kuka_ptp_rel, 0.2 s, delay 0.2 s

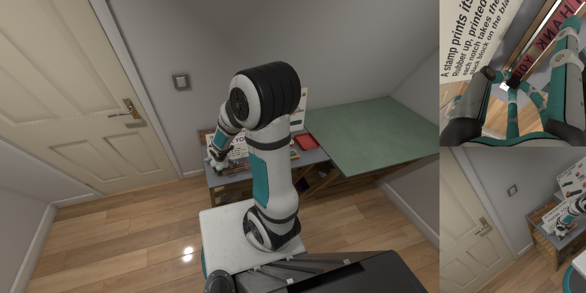R joints -14 22 138 -23 16 -124, 424 66 47, 12 -8 -99, -93 33 -14, 22, tips 0 -18 146, 105 -34 136, 11 15 146, -11 15 146, -106 -34 135. Torso joints 640. Base. Camera 14 170 818, 59 -14 -80, -23 -97 0

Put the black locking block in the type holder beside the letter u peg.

PTP_REL {A1 -0.11, A2 0.20, A3 0.11, A4 -0.43, A5 -0.28, A6 0.55}
GRIP(17.4)
